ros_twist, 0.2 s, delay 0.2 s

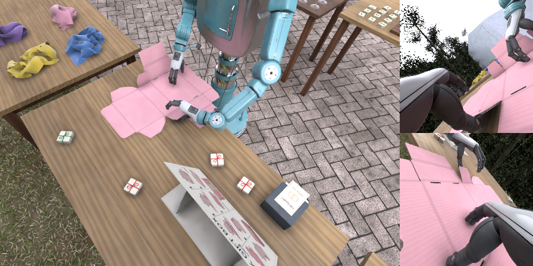R 346 -42 798, -2 -1 -100, 91 42 -3, 82, tips 16 -1 125, 21 96 125, 3 96 125. L 519 162 829, 30 -64 -71, -30 64 -71, 63, tips 15 -7 125, 21 -85 126, 4 -85 126. Base. Camera 900 717 1669, -39 -39 -83, -75 65 4

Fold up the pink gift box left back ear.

right_twist: {linear: {x: 0.000, y: 0.000, z: 0.000}, angular: {x: 0.00, y: 0.00, z: 0.00}}
right_gripper: {position: 0.083}
right_thumb: {thumb_x: 0.000, thumb_y: 0.000, thumb_z: 0.000}
right_index: {index_x: 0.000, index_y: 0.000, index_z: 0.000}
right_middle: {middle_x: 0.000, middle_y: 0.000, middle_z: 0.000}
left_twist: {linear: {x: 0.001, y: -0.111, z: 0.074}, angular: {x: 0.00, y: 0.00, z: 0.00}}
left_gripper: {position: 0.062}
left_thumb: {thumb_x: 0.000, thumb_y: 0.000, thumb_z: 0.000}
left_index: {index_x: 0.000, index_y: 0.000, index_z: 0.000}
left_middle: {middle_x: 0.000, middle_y: 0.000, middle_z: 0.000}
cmd_vel: {linear: {x: 0.000, y: 0.000}, angular: {z: 0.00}}
